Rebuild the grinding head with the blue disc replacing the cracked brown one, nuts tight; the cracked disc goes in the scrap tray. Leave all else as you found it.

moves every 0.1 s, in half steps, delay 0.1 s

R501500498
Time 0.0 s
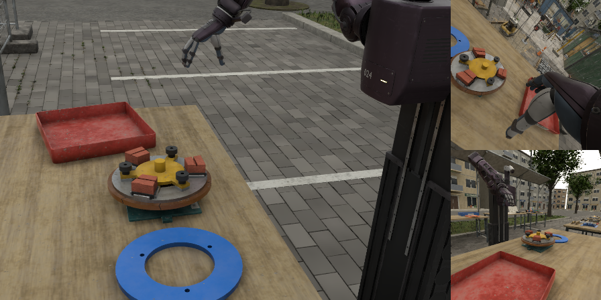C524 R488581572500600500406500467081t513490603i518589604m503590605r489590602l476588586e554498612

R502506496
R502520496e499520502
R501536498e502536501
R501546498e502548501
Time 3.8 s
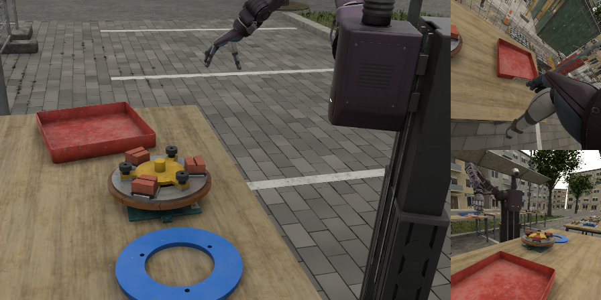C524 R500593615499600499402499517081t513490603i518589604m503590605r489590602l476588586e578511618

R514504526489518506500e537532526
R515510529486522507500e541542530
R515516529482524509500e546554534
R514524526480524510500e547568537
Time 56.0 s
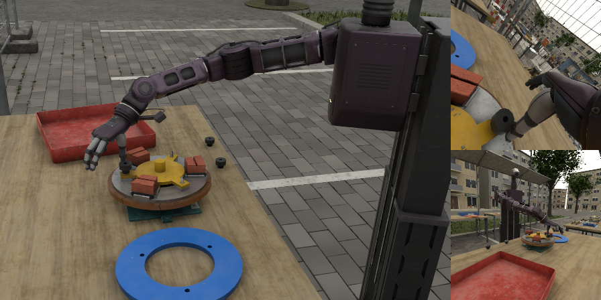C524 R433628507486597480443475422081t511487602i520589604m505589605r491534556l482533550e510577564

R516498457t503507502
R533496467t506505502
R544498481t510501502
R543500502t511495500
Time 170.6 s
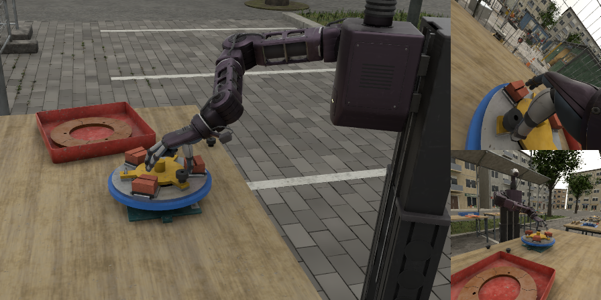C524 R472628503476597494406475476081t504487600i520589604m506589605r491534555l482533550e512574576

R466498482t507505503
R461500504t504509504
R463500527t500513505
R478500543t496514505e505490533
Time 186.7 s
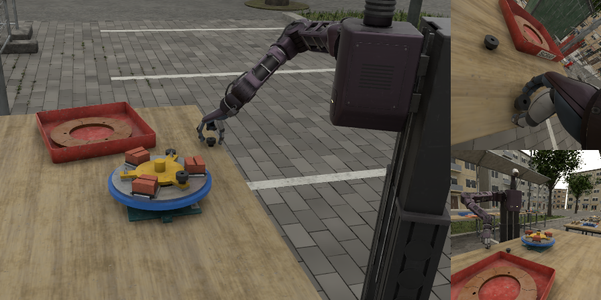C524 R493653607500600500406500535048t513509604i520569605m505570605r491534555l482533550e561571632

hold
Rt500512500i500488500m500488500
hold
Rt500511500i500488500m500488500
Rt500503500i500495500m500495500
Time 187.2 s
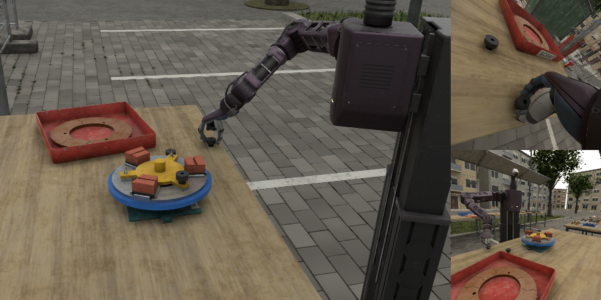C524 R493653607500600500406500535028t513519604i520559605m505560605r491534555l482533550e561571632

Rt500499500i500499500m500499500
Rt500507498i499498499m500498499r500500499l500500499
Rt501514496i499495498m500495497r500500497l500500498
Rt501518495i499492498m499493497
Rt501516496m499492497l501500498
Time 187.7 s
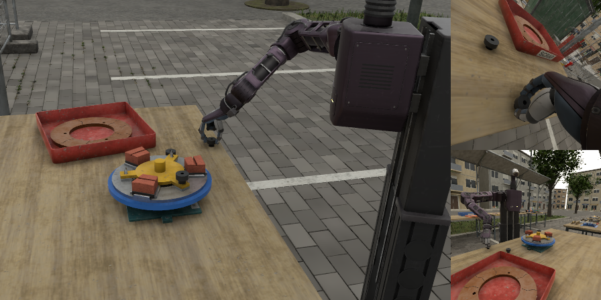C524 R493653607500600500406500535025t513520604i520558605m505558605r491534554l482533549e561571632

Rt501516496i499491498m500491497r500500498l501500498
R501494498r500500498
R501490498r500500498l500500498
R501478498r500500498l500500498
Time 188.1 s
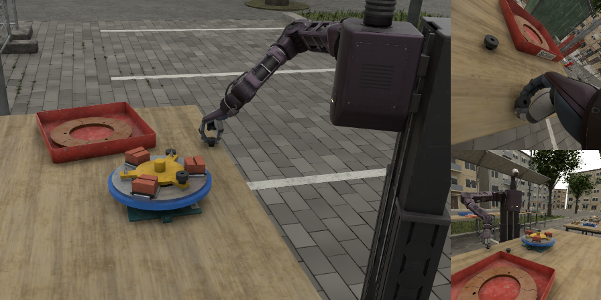C524 R493653607500600500406500535024t513521604i520557605m505558605r492534552l483533547e561571632

R501466498
R501444498r500501498l500500498
R501420498
R499402493500498500500
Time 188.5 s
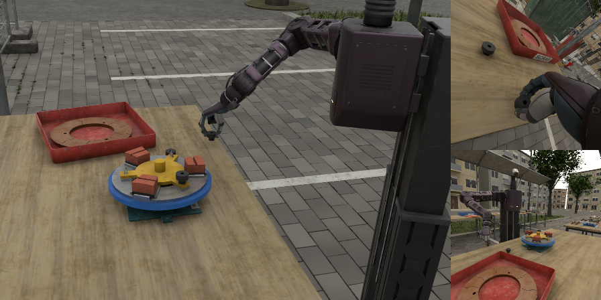C524 R493646607500600500406500535024t513521604i520557605m506558605r492534549l482533545e564568633

R495396482500494500500e516458508
R486410458500484500500r500501499l500501499
R475438429500474500500
R466466407501466498500
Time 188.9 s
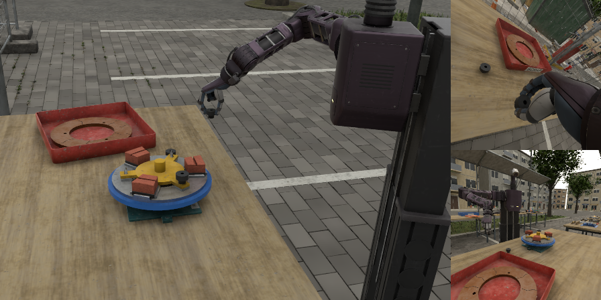C524 R492626603500600500405500530024t513521604i520557605m506558605r492535548l482533543e567561634

R461486398500462500500
R462498396500460500500m499492498r500501499l500501500
R464500397500460500500e428496465
R465498395500460500500e428492460
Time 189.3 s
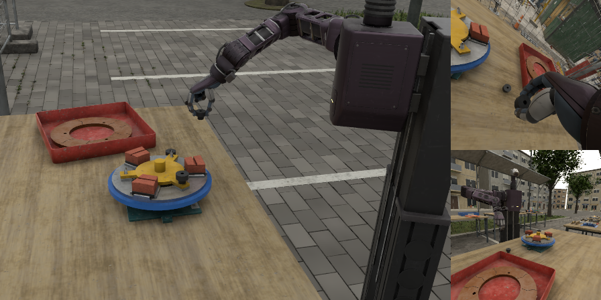C524 R484622583500600500400500504024t513521604i520557605m505558605r492535548l482534543e553559629

R463498395499460502500e427490453
R463498395499460502500
R465498395499460502500
R465500400500462500500
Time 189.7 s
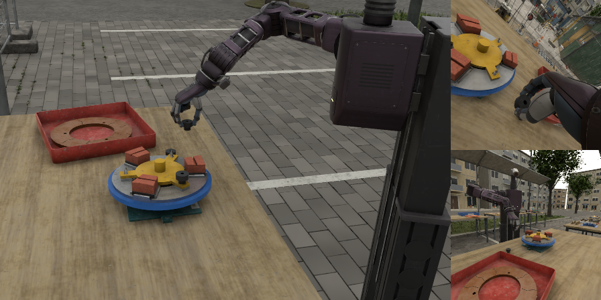C524 R476622561500600500403500475024t513521604i520557605m505558605r492536547l481535543e537557619

R467500405500464500500
R475506425499472502500e454498446
R487518457499484502500
R497520483
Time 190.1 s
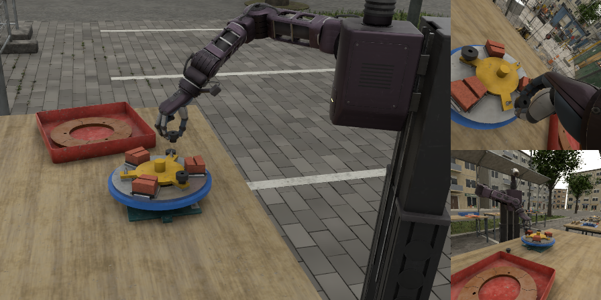C524 R469623542500600500413500451024t513521604i520557605m505558605r492536547l481535543e525557607

hold
R503502499
Rt500516496m500491497
hold
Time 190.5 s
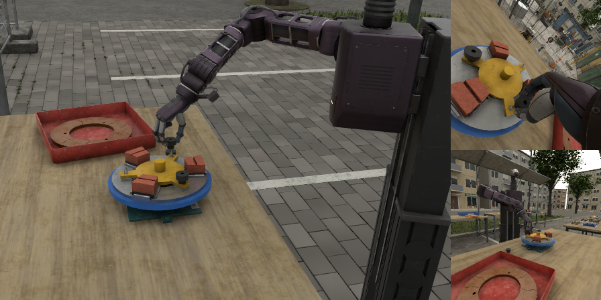C524 R468625540500600500414500449024t513521604i520557605m505558605r492536547l481535543e524559605

hold
hold
R503500499
hold
R503498497
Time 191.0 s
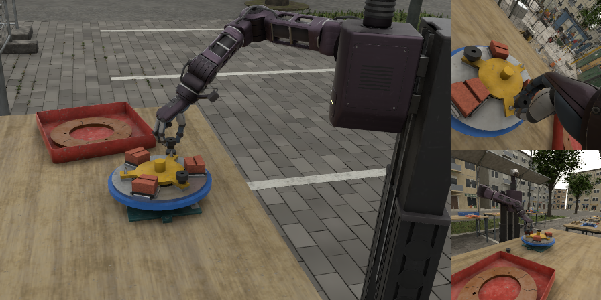C524 R468626540500600500414500449024t513521604i520556605m505558605r492536547l481535543e524559605

hold
hold
R503504497
R504512495
R504516495
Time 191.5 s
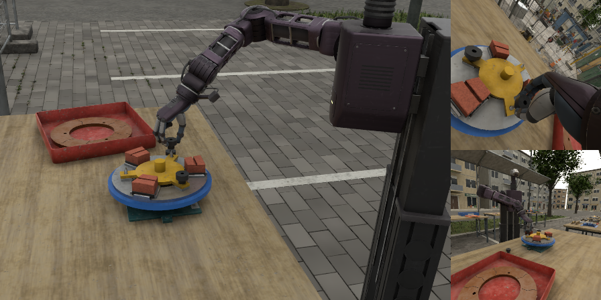C524 R469626540500600500414500449024t513521604i520556605m505558605r492536547l481535543e524559605

R502514496
R501514498
R501514498500506500500
R502510496501544498500
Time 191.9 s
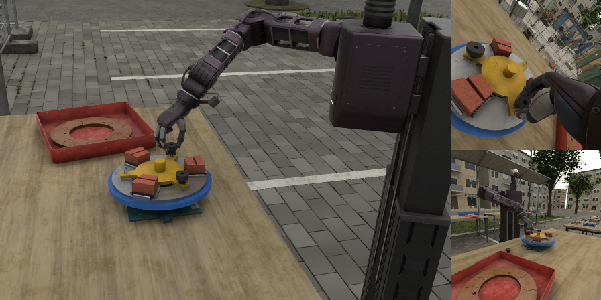C524 R469629540500600500414500449024t513521604i520556605m505558605r492536547l481535543e523562605

R502504496501584498500
R501500498502606501500e474530455
R501500498501604503500e466506440
R501500498501568503500
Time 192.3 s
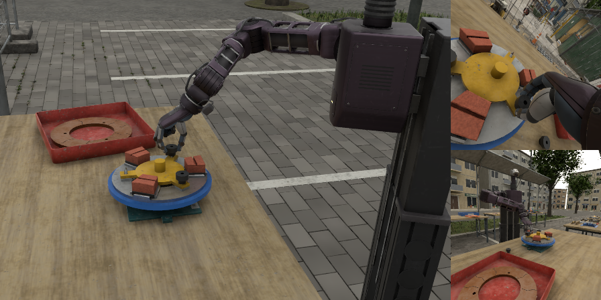C524 R469631540501600500400501496024t512521604i520556605m505558605r492536547l481535543e521567600

Re488492479
hold
hold
Rt501512497i499495499m500493498
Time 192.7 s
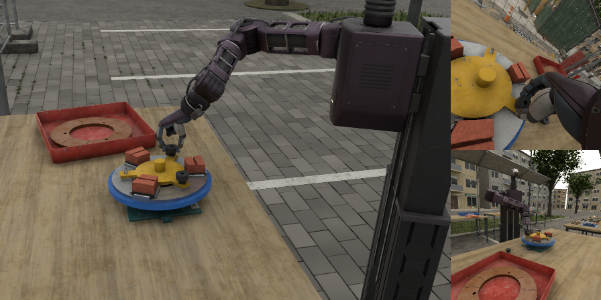C524 R469631540500600500403500525024t512521604i520556605m505558605r492536547l481535543e517566594

Rt500504499i500498499m500498499
Rt500499500i500501500m500501500
Rt500497500i500503500m500503500
Rt500495500i500505500m500505500
Rt500483500i500518500m500517500r500499504l500499503
Rt501474500i500527500m500526500r500499503
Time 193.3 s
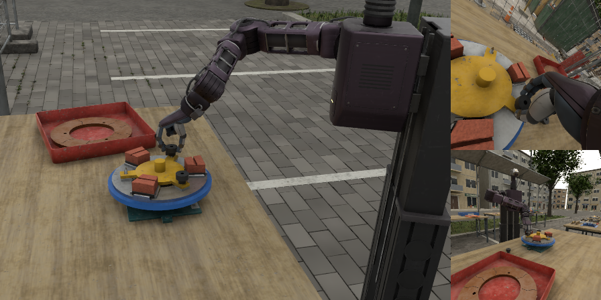C524 R469631540500600500403500525030t511518604i520559605m505561605r492536547l481535543e517566594

Rt501475499i500525499m500524500r500498506l501498505
Rr500500503l500500503
Rr500500503
Rr500500502l500500501
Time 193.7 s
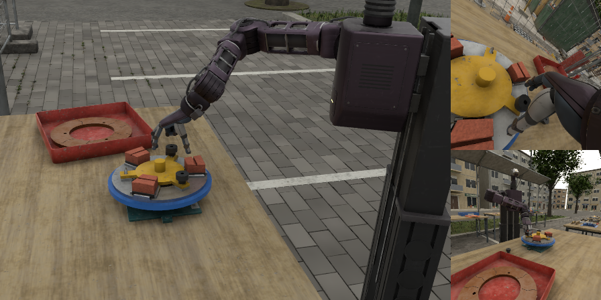C524 R469631540500600500403500525081t512491604i520587605m505588606r492534552l482533547e517566594

Rr500499503
Rl501499502
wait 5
R502498496501502503500
R503494497503502512500e497488497
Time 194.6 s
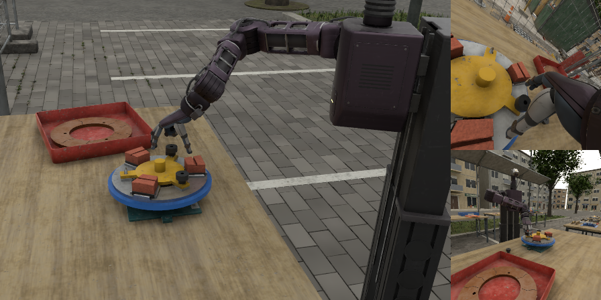C524 R469631540500600500403500525081t512489603i520589604m505589606r492534556l482533550e517566594

R503490497506500525500e495482491
R496486500509500533500e492474488
R488488503510500531500e491478485
R481494507507500519500e495490491
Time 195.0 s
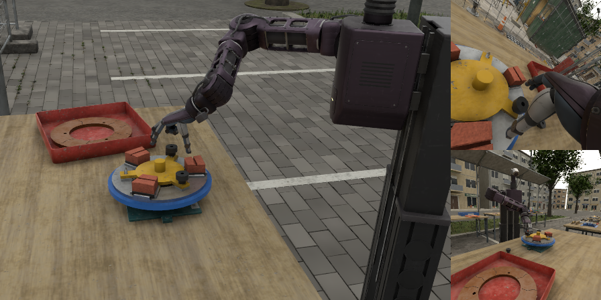C524 R468629540484599504405484526081t512489603i520589604m505589606r492534556l482533550e516563592

R479498508501500507500e499498497
R485500504
hold
hold
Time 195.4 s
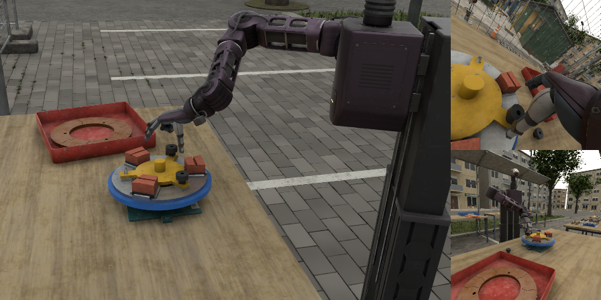C524 R464628542476597506406475525081t512489603i520589604m505589606r492534556l482533550e516561591

hold
hold
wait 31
R484500488
R465500480
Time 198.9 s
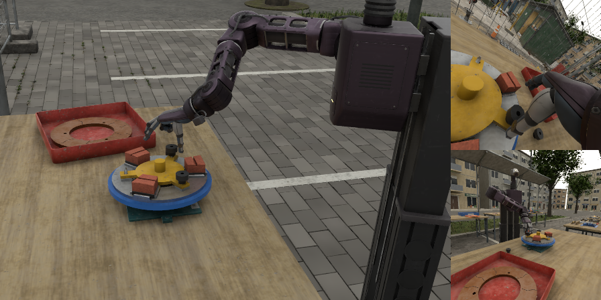C524 R463628542476597506406475525081t512489603i520589604m505589606r492534556l482533550e516561591

R458500485502498501500
R460498501
R471498524t500507503
R486500540t497509503e506492525
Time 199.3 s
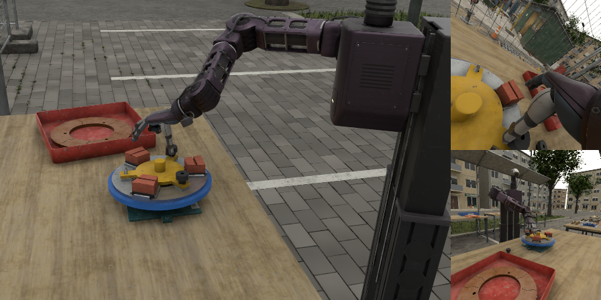C524 R455628540476597507406475524081t517483601i520589604m505589606r492534556l482533550e514562587

R506500545t493509503e513490530
R524500544500500500500t490508503
R537502530t485501501
R544502505t484494498
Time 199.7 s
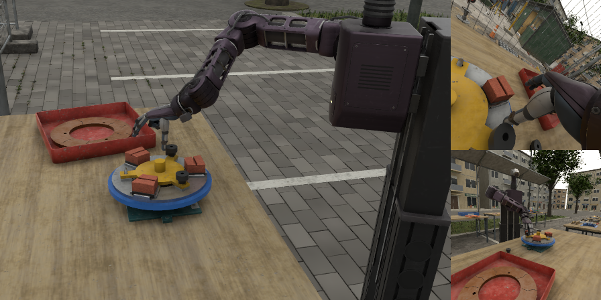C524 R456628547476597506407475526075t520501606i520589604m505589606r492534556l482533550e516561592

R536500475t487489496
R517500457t492488496
R494500455t501493498e484504464
R477500463t507496500e483500461
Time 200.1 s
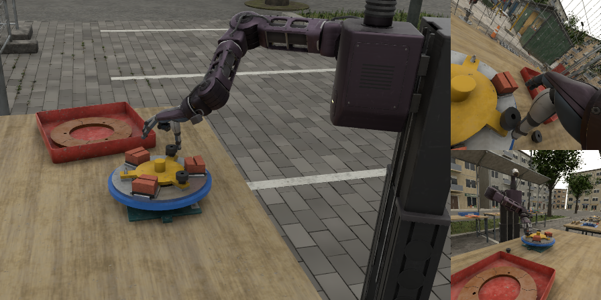C524 R461628543476597506406475525081t503490602i520589604m505589606r492534556l482533550e516562593

R469500481t511500502
R464500501t511506504
R469498523t508509504
R484500539t502512505
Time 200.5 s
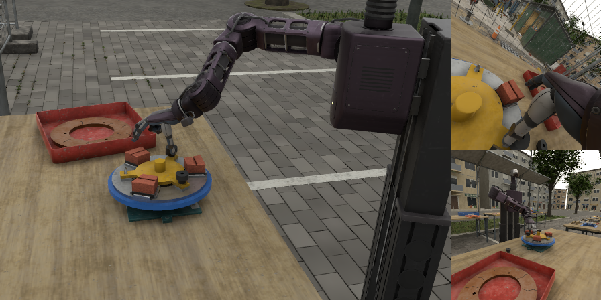C524 R456628540476597506406475524081t516481600i520589604m505589606r492534556l482533550e514562587

R505500546t497512504
R522502543t491511504
R532504530e513490528
R541504512t479497501
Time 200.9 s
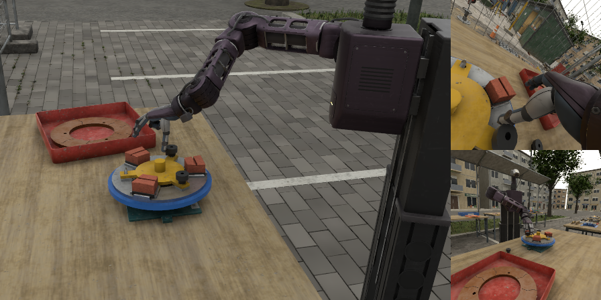C524 R456628546476597506407475526075t532502605i520589604m505589606r492534556l482533550e516562592

R538504485t479487498
R527504462t483480495
R503502451t493479494
R482502454t501482495
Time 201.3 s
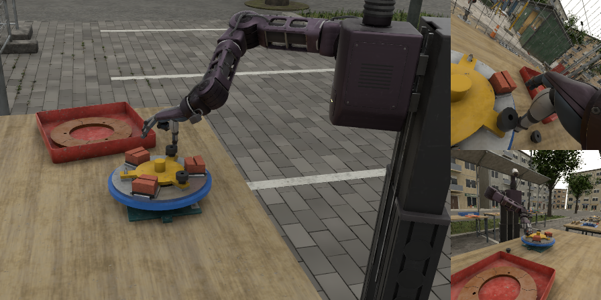C524 R461628544476597506406475525079t500497604i520589604m505589606r492534556l482533550e516561593

R467500476t507489497
R463500498t511498501
R467500524t513504504e502494505
R480502539t510511507
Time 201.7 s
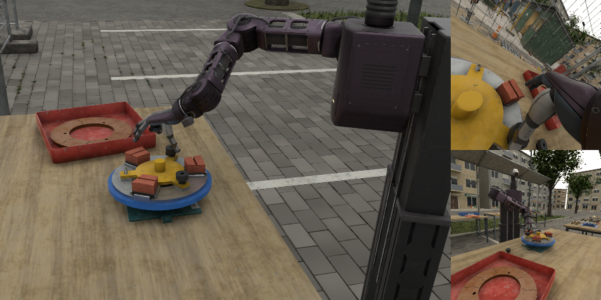C524 R456628540477597506406476524081t508473594i520589604m505589606r492534556l482533550e514563588

R498502547t504517509
R517504545t496520509
R529504533t490520509
R532504517t483519509
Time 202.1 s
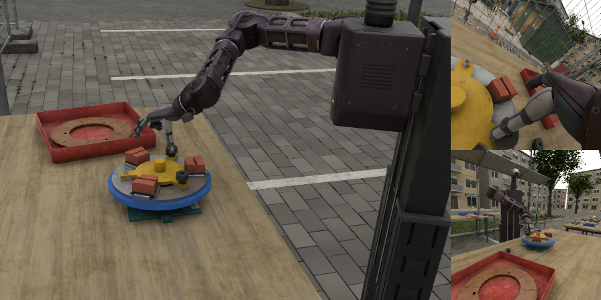C524 R457628545476597505406476526081t536481598i520589604m505589606r492534556l482533550e516562592

R526506497t478516508
R516506481t474513506
R495506473t476512504e486500469
R477506474t480510502
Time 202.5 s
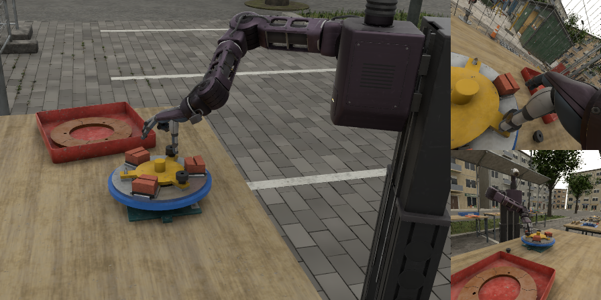C524 R462628542476597505406476526081t523492604i520589604m505589606r492534556l482533550e516562592

R466506489t479510500
R461504508t483510500
R471502530
R484502548
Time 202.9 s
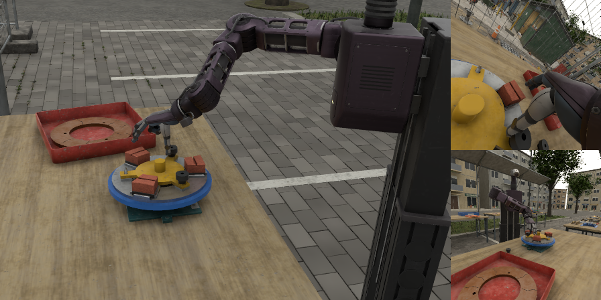C524 R455628539476597506406476525081t513492604i520589604m505589606r492534556l482533550e514562587

R507504552t484505499
R525500540t497496498
R534498516t510490499e512492526
R536498494t513491500e500494509
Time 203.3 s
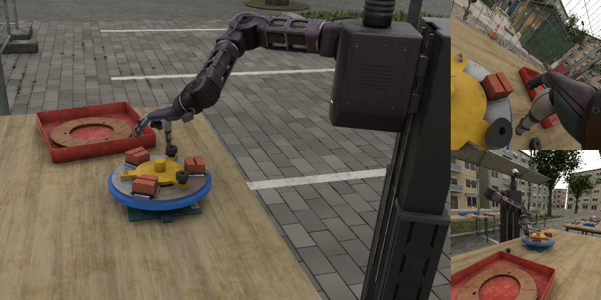C524 R457629548476597506406475525079t501498604i520589604m505589606r492534556l482533550e517562594

R526500472t510493500e494498489
R513500462
R495500458
R479500459t507500501
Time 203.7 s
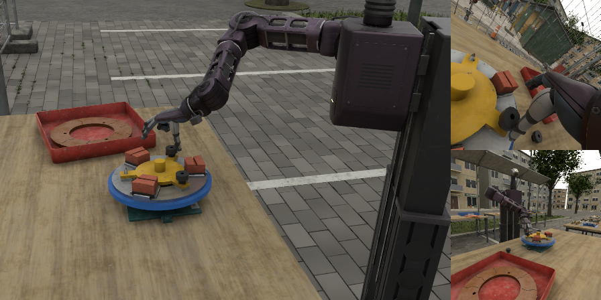C524 R461629544476597506406475525081t507487602i520589604m505589606r492534556l482533550e516562593

R465498475t509504503
R460500497t508508504
R469502523t504510504
R486500540t500509503
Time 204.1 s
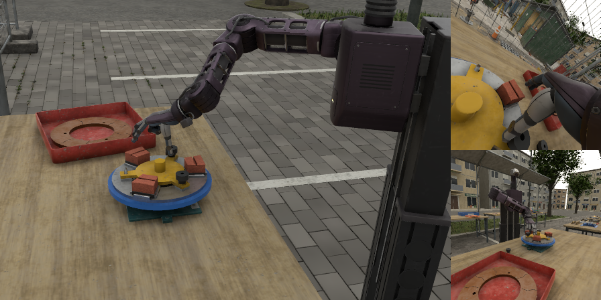C524 R455629540476597506406476524081t518485602i520589604m505589606r492534556l482533550e514563587

R506500545t496508503e513492530
R522500539t490505502
R536502523t486499500
R541500501t488492498
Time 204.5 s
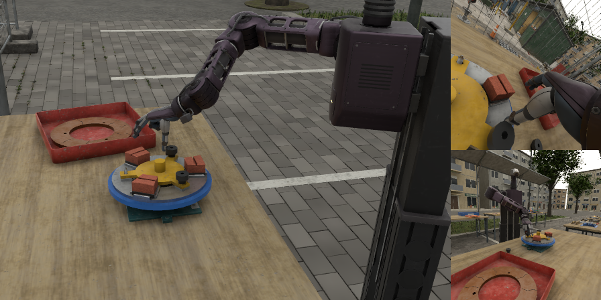C524 R456629548476597506407475525075t520501606i520589604m505589606r492534556l482533550e516562593

R533500476t491488497
R517500457t496487496
R494500455t499491497
R478500461t505493498e483498461
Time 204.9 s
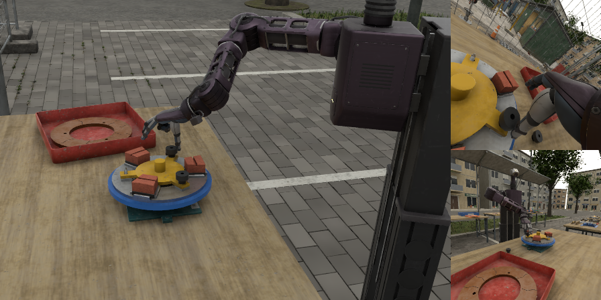C524 R461629543476597506406475525081t504490602i520589604m505589606r492534556l482533550e516563593

R466500478t508498501
R461500498t510504503
R469500523t508509505
R483500541t503512505
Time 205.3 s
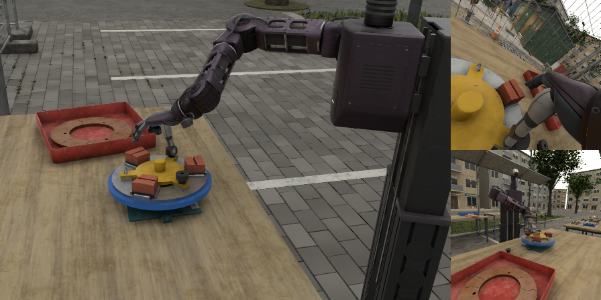C524 R455629540476597506406476524081t515479599i520589604m505589606r492534556l482533550e514563587

R503498546t496513505
R520496542t489512505
R532490530t482509504
R540482514t475502502e509480519
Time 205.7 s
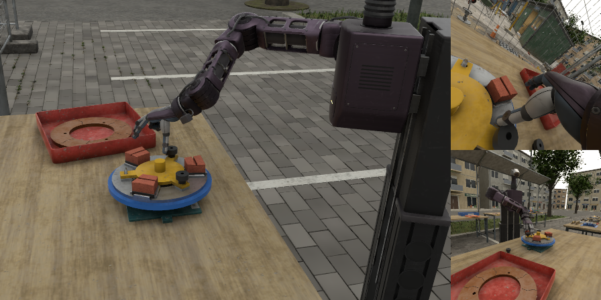C524 R456628545476597506407475526078t535499604i520589604m505589606r492534556l482533550e516563592

R541478488t474490499e498478499
R536478466t477479496
R528488469t480473493
Rt495485495e496488489
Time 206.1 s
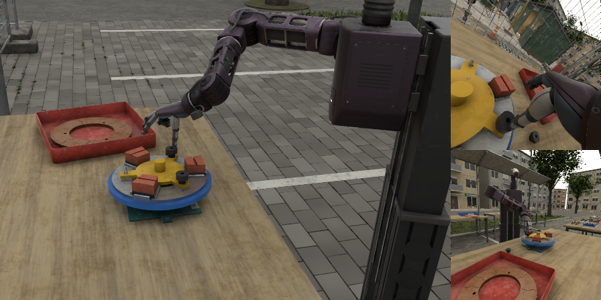C524 R463625543475597506407475525080t508496605i520589604m505589606r492534556l482533550e516559593

Rt505496499
R496500498t509501502
hold
Rt503501501
